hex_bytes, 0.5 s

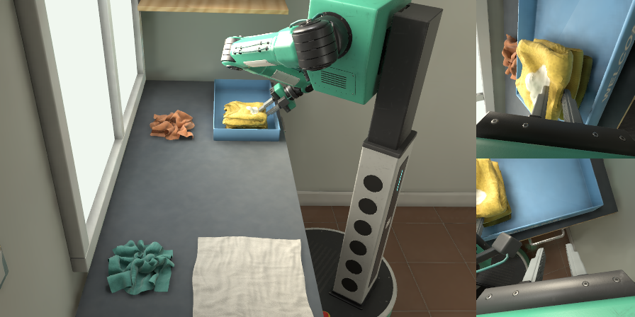R 264 838 1899, -35 91 23, 10 -21 97, 36. L 137 931 1747, -75 66 -2, 66 75 2, 24. Base. Camera 1782, 2 55 83, 100 -3 0

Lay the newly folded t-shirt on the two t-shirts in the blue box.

800800800800800800ABB7FD82D71177F80A7FAC92800800800
